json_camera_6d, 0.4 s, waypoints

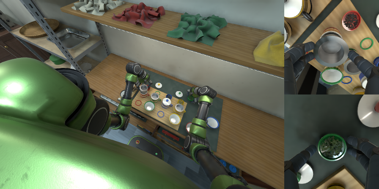R 441 32 858, 16 44 88, 41 78 -47, 60, tips 0 -39 145, 12 38 146, -12 38 147. L 15 -60 787, 0 51 86, 98 -18 11, 64, tips 0 41 145, 12 -40 146, -12 -41 146. Base. Camera 1630, 0 -51 -86
{"right": {"position": [0.441, 0.032, 0.858], "rotation": [0.896, -0.440, 0.056, 0.413, 0.783, -0.466], "gripper": 0.060, "thumb": [0.000, -0.039, 0.145], "index": [0.012, 0.038, 0.146], "middle": [-0.012, 0.038, 0.147]}, "left": {"position": [0.015, -0.060, 0.787], "rotation": [-0.217, -0.839, 0.498, 0.976, -0.184, 0.114], "gripper": 0.064, "thumb": [0.000, 0.041, 0.145], "index": [0.012, -0.040, 0.146], "middle": [-0.012, -0.041, 0.146]}, "base": [0.000, 0.000, 0.000]}

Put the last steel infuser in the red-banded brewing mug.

{"right": {"position": [0.441, 0.032, 0.858], "rotation": [0.897, -0.439, 0.056, 0.413, 0.783, -0.466], "gripper": 0.060, "thumb": [0.000, -0.039, 0.145], "index": [0.012, 0.038, 0.146], "middle": [-0.012, 0.038, 0.146]}, "left": {"position": [0.015, -0.047, 0.809], "rotation": [-0.217, -0.840, 0.498, 0.976, -0.184, 0.114], "gripper": 0.049, "thumb": [0.000, 0.036, 0.145], "index": [0.012, -0.037, 0.146], "middle": [-0.012, -0.036, 0.146]}, "base": [0.000, 0.000, 0.000]}
